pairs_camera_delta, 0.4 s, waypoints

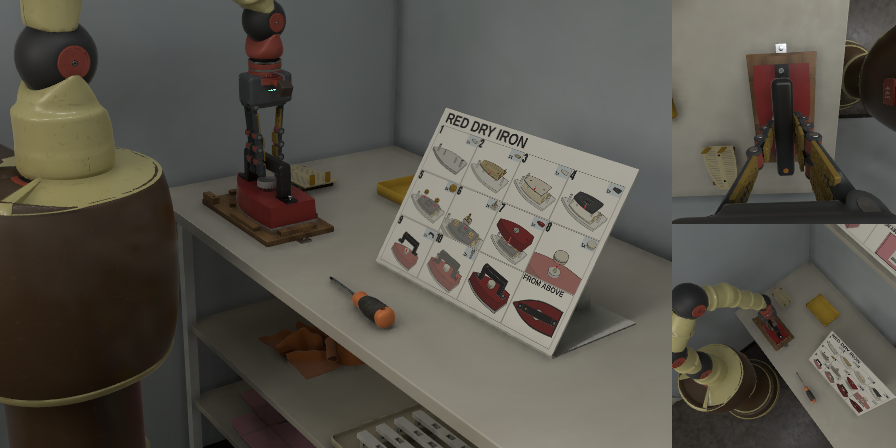R -135 -120 1878, 0 93 37, -84 20 -51, 28. Base. Camera 701, 1 -93 -37

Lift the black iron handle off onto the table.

position x=+0 y=+0 z=+0 rotation rx=-0.2 ry=+0.5 rz=+0.0 grip=-28 | base forward=+1 left=+0 turn_left=+0.0
